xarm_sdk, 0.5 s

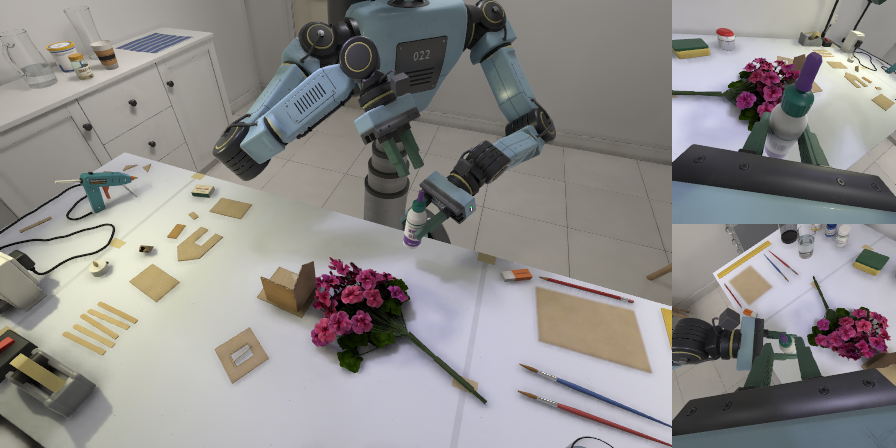R 410 -192 248, 62 23 -75, 34 -94 -1, 30. L 442 -185 113, 16 -89 -43, -98 -18 1, 37. Camera 857 -498 616, -67 23 -70, 35 93 -3
right.set_servo_cartesian([409.9, -192.2, 247.5, -179.6, -41.7, 19.5])
right.set_gripper_position(234)
left.set_servo_cartesian([441.7, -185.0, 113.0, 179.1, -64.3, -78.7])
left.set_gripper_position(286)

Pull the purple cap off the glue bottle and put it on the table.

right.set_servo_cartesian([417.9, -187.9, 234.7, -179.5, -41.7, 19.6])
right.set_gripper_position(215)
left.set_servo_cartesian([441.7, -184.9, 112.7, 179.1, -64.3, -78.6])
left.set_gripper_position(242)
